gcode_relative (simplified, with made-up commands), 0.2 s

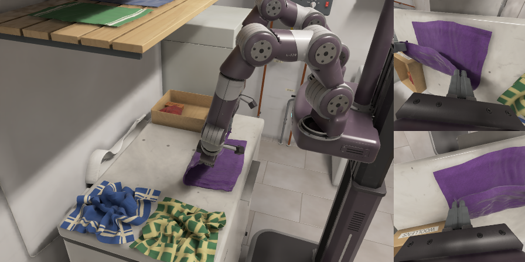R 393 -19 98, 6 5 -100, -1 100 5, 4. L 389 234 105, 18 -47 -86, 3 88 -47, 4. Base. Camera 138 1098 812, 28 -79 -54, -94 -34 2

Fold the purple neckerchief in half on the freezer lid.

T1 G91 G1 X-3.6 Y-0.8 Z-3.8 A-1.0 B1.5 C0.8 S2.7
T2 G91 G1 X-6.1 Y0.0 Z-5.2 A-2.0 B2.1 C-0.5 S5.9
